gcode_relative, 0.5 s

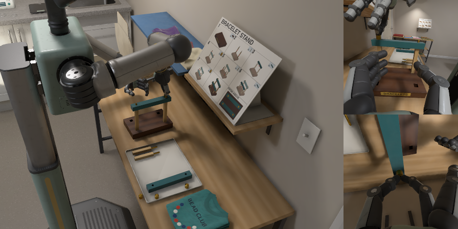R 501 115 224, 23 13 -96, -3 99 13, 0, tips 0 -10 146, 23 100 132, 0 8 147, -23 100 132. L 405 243 164, 7 -100 0, -100 -7 0, 59, tips 0 39 145, 23 -38 147, 0 -38 147, -23 -37 147. Base. Camera -17 -1105 1113, 33 72 -61, 92 -39 3

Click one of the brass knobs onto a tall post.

T1 G91 G1 X-0.2 Y0.5 Z-4.2
T1 M100 (thumb) 0.0 0.7 -3.8
T1 M100 (middle) 0.0 9.6 1.0
T2 G91 G1 X0.0 Y0.0 Z0.0 A0.0 B0.0 C0.0 S59.8
